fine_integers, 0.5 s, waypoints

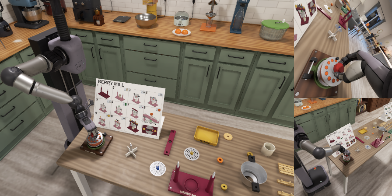R 454 -330 96, 0 -1 -100, 94 -35 0, 23, tips 12 21 104, 19 57 105, 6 57 105, -8 37 46. Base. Camera 1037 -807 921, -36 68 -64, 89 46 -1
45389,-32981,9571,25769,17931,-117,2342,1184,2096,10395,1945,5685,10529,580,5711,10486,-832,3652,4647,0,0,0

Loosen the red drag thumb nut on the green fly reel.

45418,-33033,9604,25234,18665,-20,981,1163,2284,10347,1911,5552,10475,588,5576,10449,-830,3656,4640,-3,-2,-1
